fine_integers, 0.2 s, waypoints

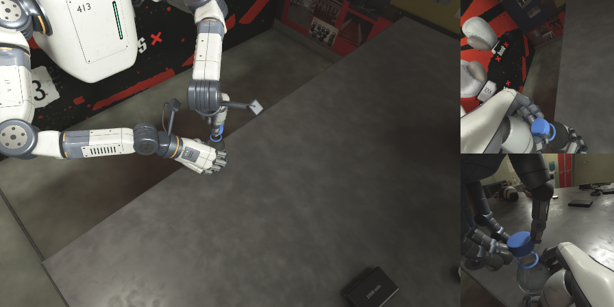R 465 82 63, -17 71 -68, 97 23 -1, 46, tips 15 15 124, 21 75 125, 3 77 125, -13 72 122, -28 72 109. L 466 84 162, 0 1 -100, 58 -82 -1, 24, tips 15 -27 124, 22 -66 126, 3 -66 125, -12 -60 122, -28 -61 109. Camera 853 -321 757, -40 48 -78, 70 71 8
46469,8223,6322,-14981,-18891,-6507,4624,1535,1486,12440,2078,7538,12525,333,7682,12530,-1259,7241,12164,-2783,7215,10909,46582,8399,16239,-29881,-9476,32,2368,1478,-2700,12382,2222,-6558,12557,347,-6579,12514,-1232,-5956,12168,-2782,-6082,10936

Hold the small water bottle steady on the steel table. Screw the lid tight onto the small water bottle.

46521,8178,6411,-14976,-18895,-6509,3181,1685,4990,11538,2028,5656,12114,389,6512,12231,-1233,6898,12077,-2775,7200,10908,46494,8363,15214,-29887,-9493,38,973,1854,-5722,11234,2038,-4581,11863,486,-5491,12151,-1233,-5952,12170,-2777,-6079,10938
